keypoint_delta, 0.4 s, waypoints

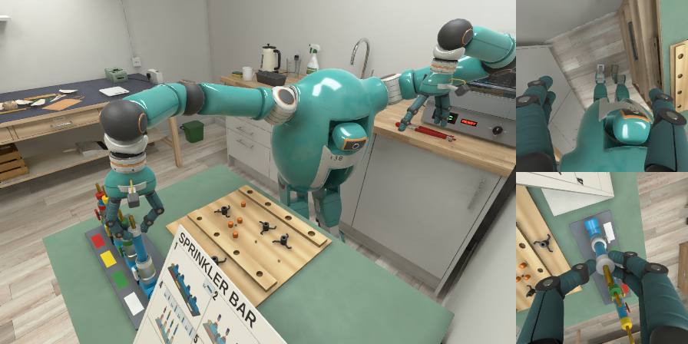R -250 415 428, -9 99 -8, -88 -12 -46, 13, tips 0 -14 143, 12 16 145, -12 16 146. L 488 306 762, -1 100 0, -94 0 -35, 126, tips 0 75 145, 12 -74 147, -12 -74 147. Base. Camera 635, 1 53 84, 100 -2 0

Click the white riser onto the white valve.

R498494497491498499513502510t500531482i500473488m500472488 L497498499501501499501500499 B500500500
